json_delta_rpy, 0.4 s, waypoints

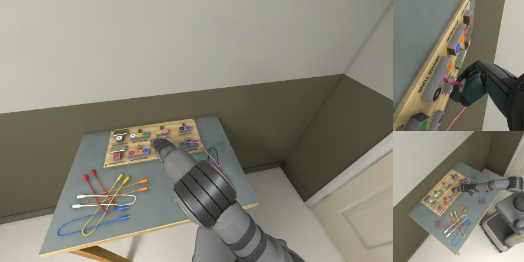R 496 403 63, 76 -13 -64, 16 99 0, 2, tips 15 28 90, 15 48 92, 5 38 52. Base. Camera 19 172 654, 69 10 -71, 15 -99 0

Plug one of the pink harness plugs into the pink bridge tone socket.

{"arm": {"position": {"x": -0.3, "y": 0.0, "z": -2.9}, "rotation": {"roll": 0.0, "pitch": -0.1, "yaw": 0.0}, "grip": 0.00, "thumb": {"thumb_x": 0.7, "thumb_y": 4.8, "thumb_z": -2.0}, "index": {"index_x": 1.0, "index_y": -5.0, "index_z": -3.0}, "middle": {"middle_x": 0.0, "middle_y": 0.0, "middle_z": -0.1}}, "base": {"forward": 0.1, "left": 0.1, "turn_left": 0.0}}
